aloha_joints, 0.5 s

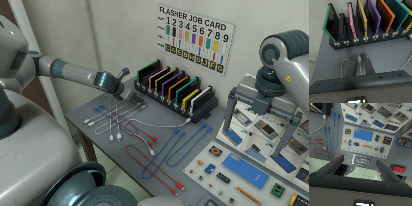R joints 91 57 -62 118 -75 115 -116, 489 -324 288, 0 0 -100, 0 -100 0, 128. L joints 67 54 -86 125 31 -70 74, 642 243 43, 67 -7 -74, -11 -99 0, 24. Torso joints 662. Base. Camera 12 -391 756, 59 50 -64, 64 -77 -1
[1.177, 0.944, -1.501, 2.177, 0.535, -1.222, 1.284, 0.19, 1.589, 0.995, -1.077, 2.057, -1.307, 2.009, -2.018, 1.00, 0.662, 0.000, 0.000, 0.000]

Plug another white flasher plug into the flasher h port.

[1.174, 0.967, -1.499, 2.177, 0.541, -1.201, 1.268, 0.19, 1.589, 0.994, -1.078, 2.057, -1.308, 2.009, -2.017, 1.00, 0.661, 0.000, 0.000, 0.000]
